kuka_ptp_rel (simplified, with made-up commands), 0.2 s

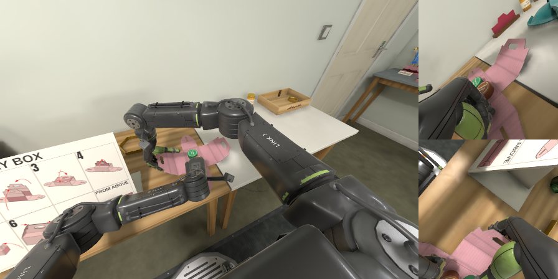R joints 90 5 -96 66 91 -87 -28, 506 -28 78, -2 -64 -77, 3 77 -64, 96, tips 15 -13 123, 21 104 125, 4 106 125, -13 107 121, -27 101 104. L joints 59 2 -89 101 9 -86 82, 431 -142 14, 23 -10 -97, -93 25 -25, 0, tips 21 -44 80, 17 -47 124, 6 -44 74, -10 -40 66, -22 -39 59. Torso joints 344. Base. Head -24 43. Camera 98 -34 542, 67 -30 -68, -41 -91 0

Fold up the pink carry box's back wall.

R: PTP_REL {A1 1.07, A2 3.78, A3 2.36, A4 3.69, A5 0.32, A6 -1.62, A7 -0.23}
L: PTP_REL {A1 0.05, A2 0.02, A3 -0.46, A4 -0.23, A5 -0.07, A6 0.31, A7 0.42}
SET_torso({t1 2.6})
